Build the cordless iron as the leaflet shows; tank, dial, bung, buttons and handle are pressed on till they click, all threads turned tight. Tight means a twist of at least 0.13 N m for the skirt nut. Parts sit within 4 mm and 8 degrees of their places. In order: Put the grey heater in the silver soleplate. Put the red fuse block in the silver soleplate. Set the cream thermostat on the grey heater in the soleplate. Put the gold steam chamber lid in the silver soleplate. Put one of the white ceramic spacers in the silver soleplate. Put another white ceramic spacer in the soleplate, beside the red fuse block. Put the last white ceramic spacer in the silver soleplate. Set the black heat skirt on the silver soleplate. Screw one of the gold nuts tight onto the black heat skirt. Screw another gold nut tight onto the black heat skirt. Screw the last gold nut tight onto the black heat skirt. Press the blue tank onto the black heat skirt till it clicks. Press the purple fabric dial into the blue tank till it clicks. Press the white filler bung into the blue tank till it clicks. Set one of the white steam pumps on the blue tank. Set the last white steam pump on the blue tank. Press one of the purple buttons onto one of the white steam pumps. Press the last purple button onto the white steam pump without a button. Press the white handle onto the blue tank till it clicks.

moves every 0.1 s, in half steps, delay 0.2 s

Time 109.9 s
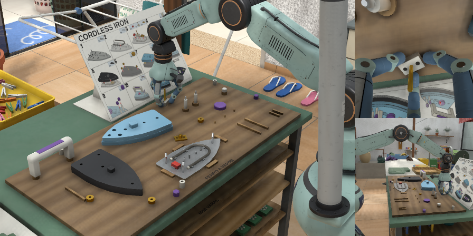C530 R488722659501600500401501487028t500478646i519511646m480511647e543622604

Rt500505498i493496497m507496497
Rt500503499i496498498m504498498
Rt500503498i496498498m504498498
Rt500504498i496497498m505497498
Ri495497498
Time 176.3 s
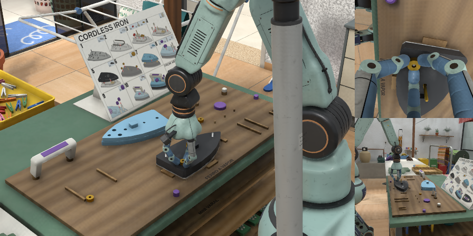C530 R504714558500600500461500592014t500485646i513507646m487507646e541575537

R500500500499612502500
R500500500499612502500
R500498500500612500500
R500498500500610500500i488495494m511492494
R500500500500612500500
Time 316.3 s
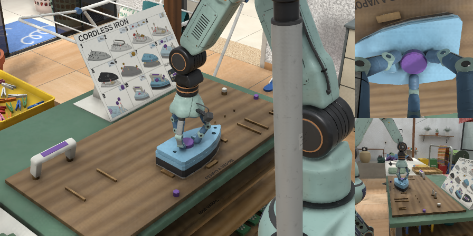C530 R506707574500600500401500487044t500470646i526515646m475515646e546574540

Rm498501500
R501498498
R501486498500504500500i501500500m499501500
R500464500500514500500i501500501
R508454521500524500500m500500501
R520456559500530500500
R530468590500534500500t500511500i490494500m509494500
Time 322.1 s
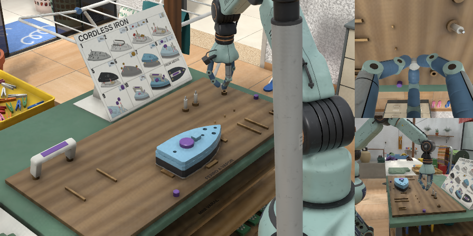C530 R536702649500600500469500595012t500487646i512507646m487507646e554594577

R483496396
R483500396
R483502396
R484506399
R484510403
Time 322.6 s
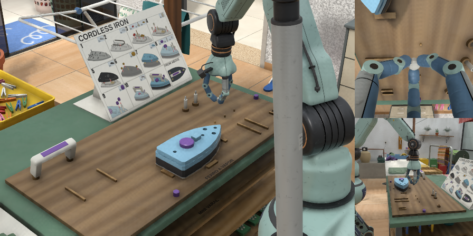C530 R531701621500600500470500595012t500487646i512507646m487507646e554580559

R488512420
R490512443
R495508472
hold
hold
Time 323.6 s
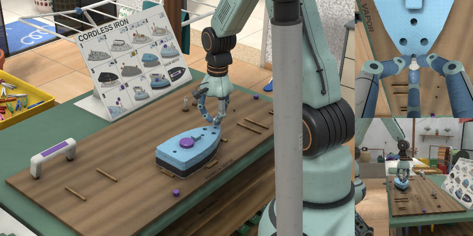C530 R528704597500600500471500596012t500487646i512507646m487507646e553574547

R500512500
R500510500
R500512500
R500516500
R500516500
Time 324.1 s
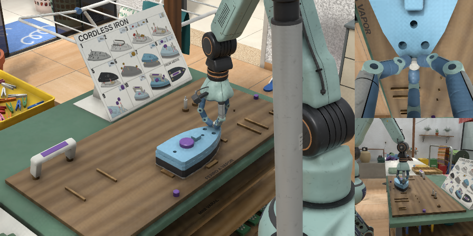C530 R528707596499600501471499596012t500487646i512507646m487507646e553575549

R500516500
R500514500
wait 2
R499508502
R500502500t500512494i484491490m516491491
R500500500t500504498i494497497m506497497
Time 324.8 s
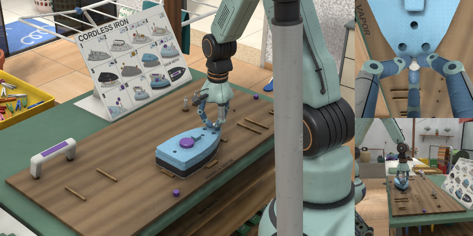C530 R528708596499600501471499596011t500487646i512507646m487507646e552576550

Rt500499500i501501500m499500500
Rt500497500i502502500m497501500
Ri502501500m498501500
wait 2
R499498502t500499500m501500500
R499496502498500499500
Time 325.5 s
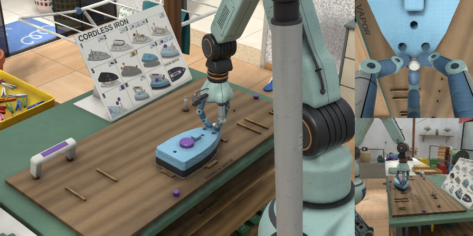C530 R528708596499600501471499596017t500484646i514508646m485509646e552575549

R501488503t500499500i501501500
R502482501t500503501i496498501m503498501
R500484500
R500490500t500504500i496498500m503498500
R500494500t500503500m503498500
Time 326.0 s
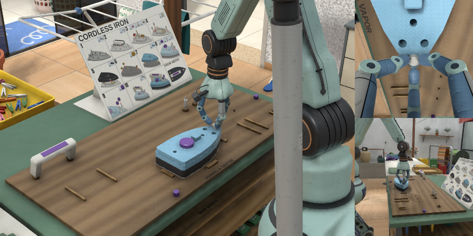C530 R528705597500600500471500596014t500485647i513508647m487508647e553574548

R500498500t500507497i491495495m509495495
R500506500t500503500i498498500m503498500
R500512500t500505497i492495496m507496496
R500514500t500498501i502501501m497501501
R501514498t500504498i495497497m505497497
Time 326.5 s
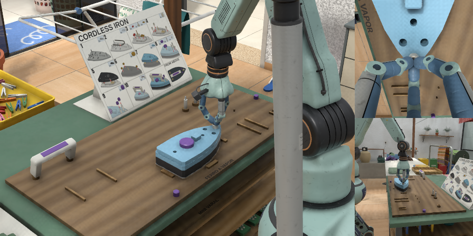C530 R528705597500600500471500596002t500491646i508504645m492505645e553574548

R501518498t500501500i499500500m502499500
R501518498t500504499i496498499m505497498
R501518498
hold
hold
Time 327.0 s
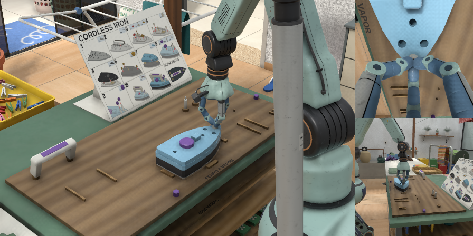C530 R528706597499600501471499596001t500491645i506503644m492504645e553575549

R501510498
R501502498
R501498498
R501494498
R498492499t500499499i500500499m502500499
R498496499t500493501i506503501m495503501
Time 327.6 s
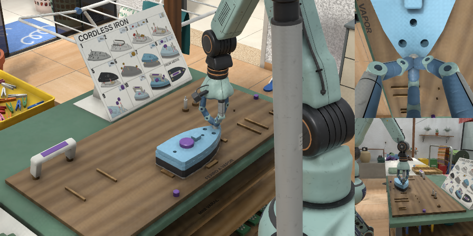C530 R528705597500600500471500596000t500492646i506504645m493504645e553575548

R500500500t500490501i510506502m491506502
Rt500491501
Ri506504501
hold
hold
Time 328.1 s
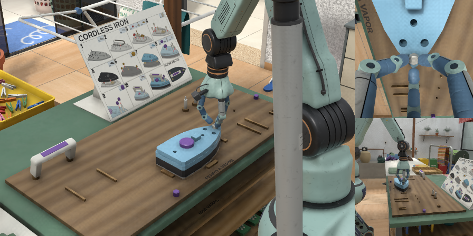C530 R528705596500600500471500596019t500482646i515509647m485509647e553574548

R500502500
R500508500
R500516500
R500516500
R500512500
R500506500
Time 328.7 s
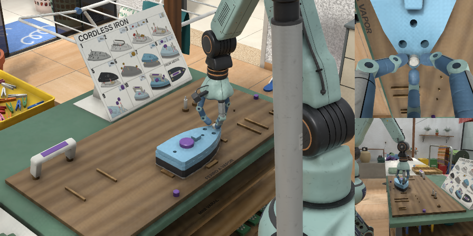C530 R528706597500600500471500596022t500481646i516510647m484510647e553575549

hold
Rt500504500i496497500m505497500
hold
Rt500504500i496497500
Rt500501499i498499498m503498498
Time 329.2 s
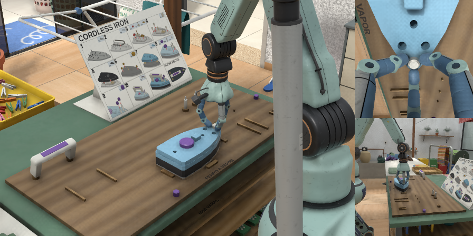C530 R528708597500600500471500596019t500483646i515509647m485509647e552576550

Rt500504498i494497496m506496496
Rt500505498i493496496m507496496
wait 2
R500498500t500504498
hold
R500496500
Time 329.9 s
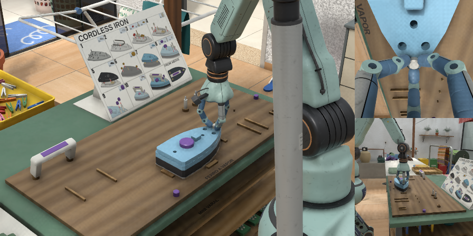C530 R528708597500600500471500596014t500485646i513508646m487508646e552576550

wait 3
Rt500502499i497498498m503498498
Rt500501500i500501500m501500500
Rt500498500i502501500m498501500
Rt500496500i504502500m496502500
hold
Rt500497500m497502500
Rt500498500
Ri501501500m499501500
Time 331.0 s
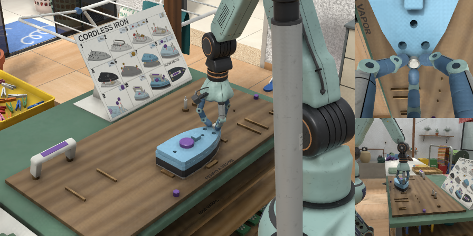C530 R528707597500600500471500596021t500482646i516509646m484509646e552575549

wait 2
R500486500
R500464500
R495454522
R488462560
R481476592498498499500t500501500i498499500m502498499
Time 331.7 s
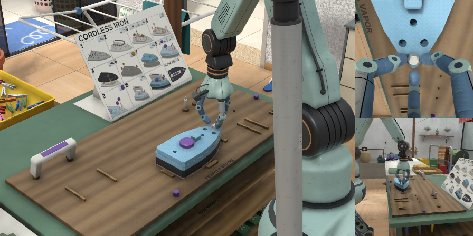C530 R527702597500600500471500596025t500480646i518510646m482510646e554573547

R480490605t500504498i494496497m506496497
R479500607t500501500i499499500m502499500
R479504607t500503499i496497498m505498498
R479508607t500498501i501501501m499501501
R478514608502498501500t500503500i496498499m503498499
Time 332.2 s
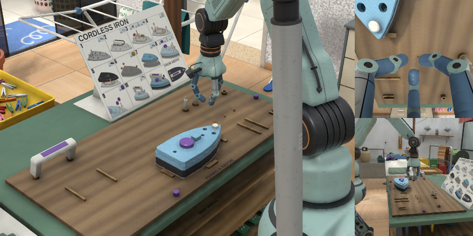C530 R522698622500600499470501595019t500482645i515508645m486508645e550583562

R479522607t500499501i501501501m499500501
R479528602t500503499i497498499m503498499
R482532589t500499501i503501502m497502502
R486532566503498499500
R491526540
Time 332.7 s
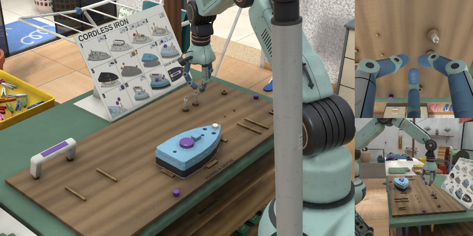C530 R517702648500600498469502595016t500483646i513508645m487507645e546599578

R494512517502500501500
hold
R501500498
hold
hold
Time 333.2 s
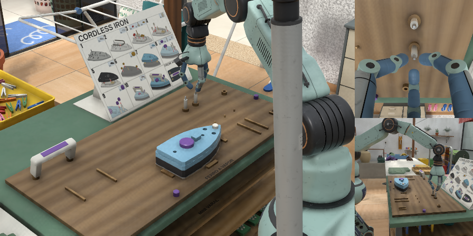C530 R515707658500600499469501595020t500482647i516508647m484509647e544609585

R497516501
R497530501
R497538501
R500536500
R500524500
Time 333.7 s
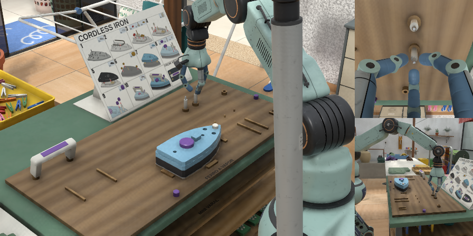C530 R515710658500600499469501595020t500482647i516508647m484509647e544611585

hold
hold
Rt500505500i495498500m505497500
hold
Rt500505500i495498500
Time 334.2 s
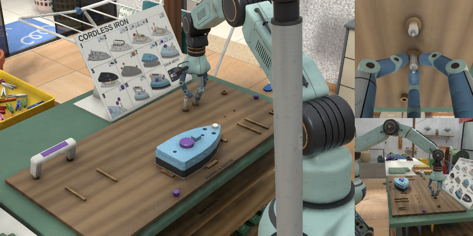C530 R515715658500600499469501595020t500482647i516508647m484509647e543613587

Rt500505500i495497500m505497500
Rt500505500i495497500m505497500
Rt500502499i497498498m503498498
Rt500506496i492495494m509495494
Rt500510494i487492491m513492491
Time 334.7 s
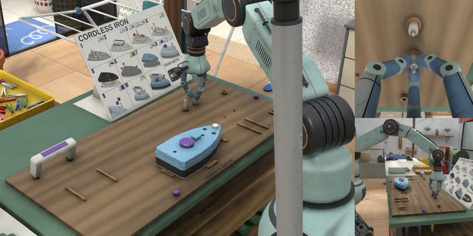C530 R515715658500600499469501595009t500488648i511506648m489506648e543613587

Rt500511494i486492491m514492491
hold
Ri487493492
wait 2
R499474497
R500448489
R504434462
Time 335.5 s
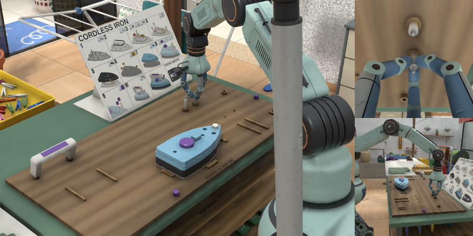C530 R515715658500600499469501595007t500489646i510506646m490506646e543613587

R505432434
R507442411500502500500
R509460397
R509474390
R508484390
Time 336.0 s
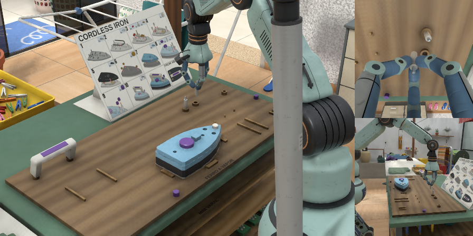C530 R516699642500600500470500595007t500489646i510506646m490506646e547591570

R508492388498502499500
R509498386
R510504389
R508508394
R506512413
